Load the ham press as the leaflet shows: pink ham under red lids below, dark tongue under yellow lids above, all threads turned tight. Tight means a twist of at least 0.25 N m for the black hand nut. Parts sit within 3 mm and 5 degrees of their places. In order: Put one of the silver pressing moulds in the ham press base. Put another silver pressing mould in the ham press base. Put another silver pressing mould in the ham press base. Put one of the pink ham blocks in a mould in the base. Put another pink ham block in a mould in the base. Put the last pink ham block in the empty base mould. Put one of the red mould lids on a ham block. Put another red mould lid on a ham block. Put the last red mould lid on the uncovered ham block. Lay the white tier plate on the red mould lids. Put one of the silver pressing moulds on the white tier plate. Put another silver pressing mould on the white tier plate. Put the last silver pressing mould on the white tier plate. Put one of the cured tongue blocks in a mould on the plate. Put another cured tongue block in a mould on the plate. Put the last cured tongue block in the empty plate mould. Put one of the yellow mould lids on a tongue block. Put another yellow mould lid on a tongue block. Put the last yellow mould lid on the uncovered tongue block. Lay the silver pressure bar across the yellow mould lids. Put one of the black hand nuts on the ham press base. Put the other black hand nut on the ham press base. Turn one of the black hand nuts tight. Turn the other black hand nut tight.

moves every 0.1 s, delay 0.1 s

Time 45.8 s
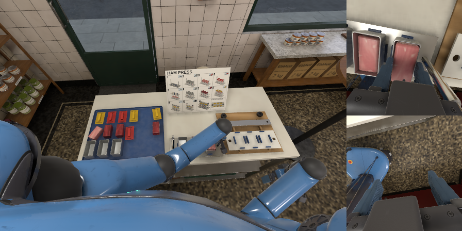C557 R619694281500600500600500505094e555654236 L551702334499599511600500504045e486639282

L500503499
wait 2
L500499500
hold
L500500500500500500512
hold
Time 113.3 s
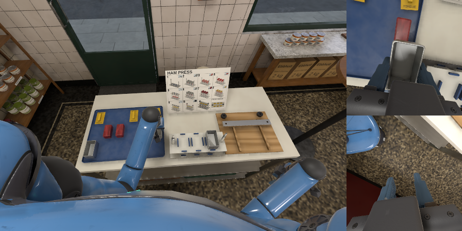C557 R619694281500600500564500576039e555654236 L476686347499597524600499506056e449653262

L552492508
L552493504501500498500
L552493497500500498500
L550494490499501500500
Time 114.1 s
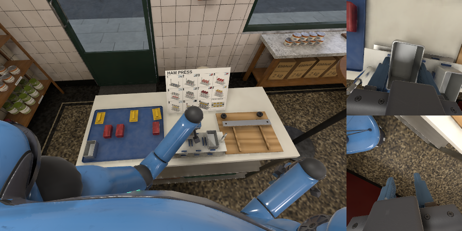C557 R619694281500600500564500576039e555654236 L520682343500597523600499504056e466649275

L521507479
L513505487
L507504493
L503502496
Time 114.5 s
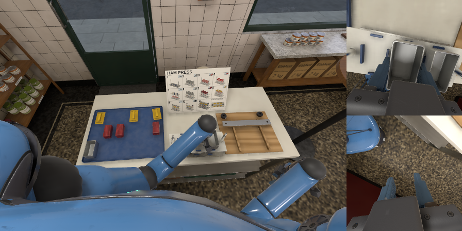C557 R619694281500600500564500576039e555654236 L530686334499598521600500505056e470648273

hold
hold
hold
L500505500
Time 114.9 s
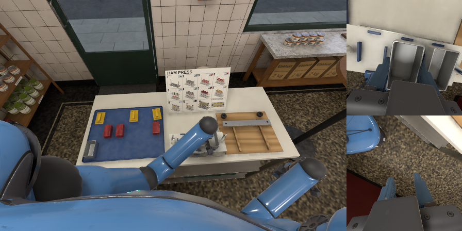C557 R619694281500600500564500576039e555654236 L531686333499598521600500504056e470648273

L500511500
L500512500
L500509499
L500505499
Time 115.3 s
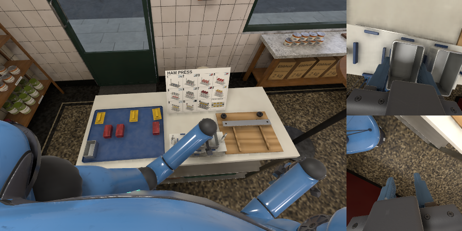C557 R619694281500600500564500576039e555654236 L531691333499598521600500505056e469648272

hold
L500500500
hold
L500500500500500500510
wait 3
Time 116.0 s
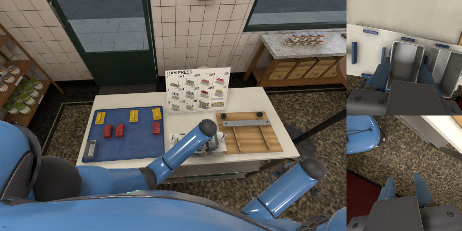C557 R619694281500600500564500576039e555654236 L531692333499598521600500504056e469649272

hold
L500500500
L500499500
L500491500
L499481501
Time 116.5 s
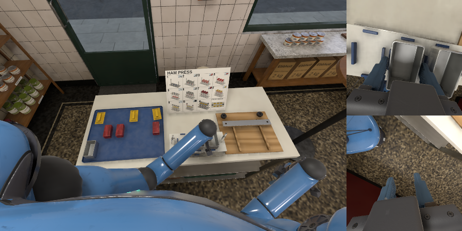C557 R619694281500600500564500576039e555654236 L531692333499598521600500505066e469649272

L497477504501500499500
L493477508
L483476513502500499500
L472476518503500498500
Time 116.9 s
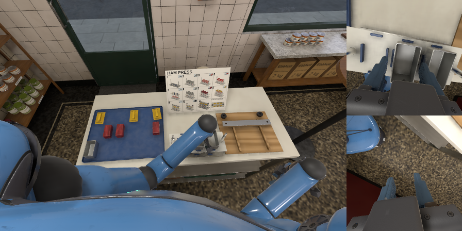C557 R619694281500600500564500576039e555654236 L529682334500598522600499504066e470648274

L460483516503500498500
L452491511
L449499507501499500500
L449504504
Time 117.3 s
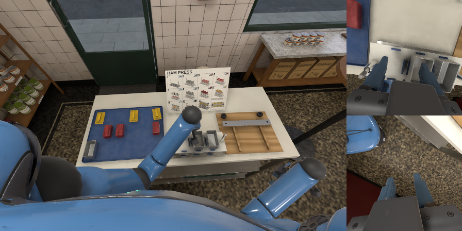C557 R619694281500600500564500576039e555654236 L513675341503597525600496504066e462650272

L449508501501500501500
L449510499501500502500
L449511498
L450511498
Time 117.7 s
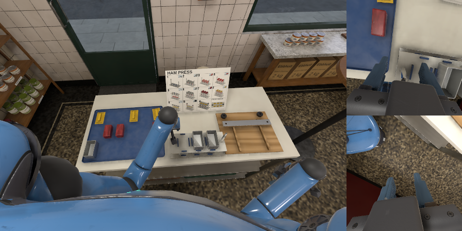C557 R619694281500600500564500576039e555654236 L490678342502596526600496505066e451653264

L449512496500500502500
L449512495
L450512495500499502500
L450512494
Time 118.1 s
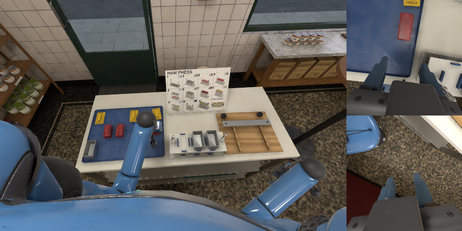C557 R619694281500600500564500576039e555654236 L467683340501597526600498504066e445654253

L450512493499500502500
L450511492
L450511492
L449511491499499501500
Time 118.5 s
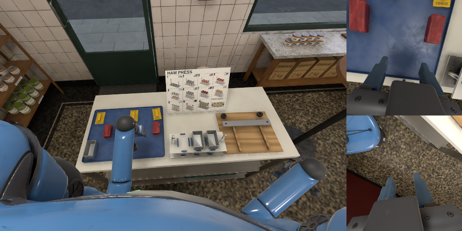C557 R619694281500600500564500576039e555654236 L445688338500597526600499505066e446653246

L449510491499499502500
L450509490
L450509490
L449509491499500501500
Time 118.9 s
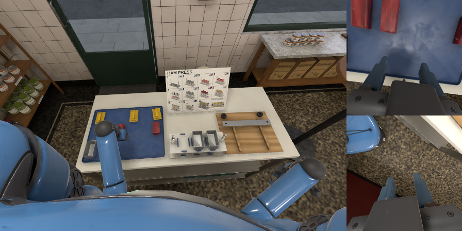C557 R619694281500600500564500576039e555654236 L422692333499597525600500505066e449653245

L449509491498499501500
L450509491498499500500
L449510492498500500500
L450511493
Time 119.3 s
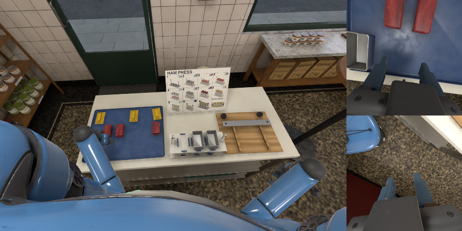C557 R619694281500600500564500576039e555654236 L400696329499597523600500506066e447654252

L452512493
L456513493499499500500
L467511495
L478507497499500501500
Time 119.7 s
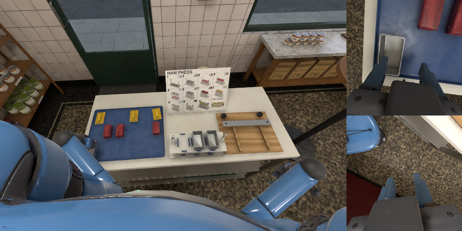C557 R619694281500600500564500576039e555654236 L379702325499598522600499506066e439653260

L489503499
hold
hold
hold
